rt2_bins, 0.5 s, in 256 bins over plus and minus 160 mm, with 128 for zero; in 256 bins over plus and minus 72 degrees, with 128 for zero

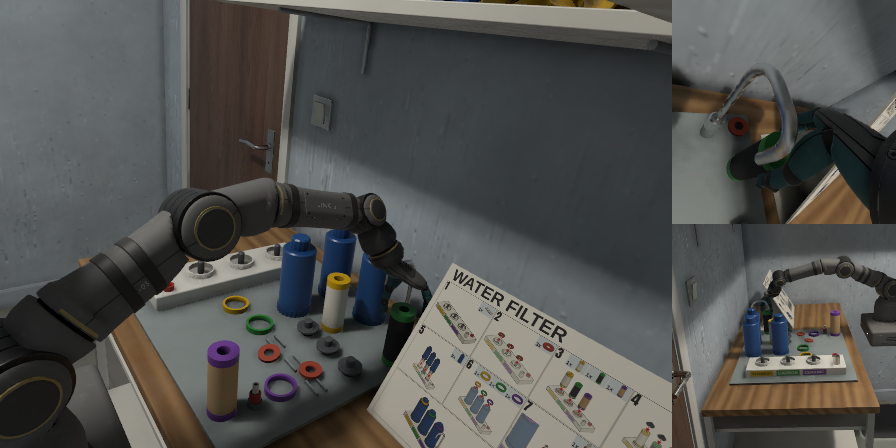R 676 -15 130, 0 0 -100, 64 -77 0, 62, tips 13 2 105, 20 77 106, 5 77 105. Base. Camera 66 -475 608, 61 69 -39, 78 -62 12

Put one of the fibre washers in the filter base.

0 128 128 128 128 128 128 127 128 138 128 128 119 128 128 118 128 128 128 128
